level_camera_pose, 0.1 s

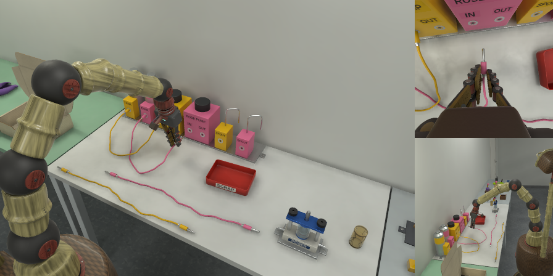R -132 867 1056, 12 98 17, 83 0 -56, 12. Base. Camera 954, 0 63 78, 100 0 0
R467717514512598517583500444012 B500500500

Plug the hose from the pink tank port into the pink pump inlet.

R467720519506599510587500451000
